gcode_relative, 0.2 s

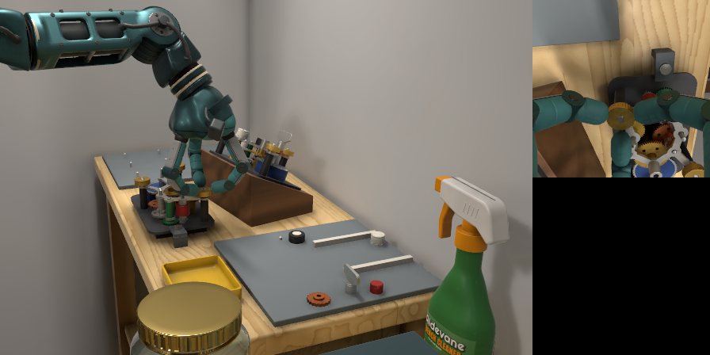R 370 148 65, -1 0 -100, -98 21 1, 25, tips 0 -21 136, 18 10 137, -18 10 136. Base. Camera 458 -701 379, 1 95 -32, 100 -1 1

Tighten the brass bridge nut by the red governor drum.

G91 G1 X0.0 Y0.6 Z-0.2 A0.0 B-0.1 C17.4 S20.9
M100 (thumb) 0.0 4.1 1.1
M100 (index) -3.5 -1.5 0.2
M100 (middle) 2.5 -1.6 0.1
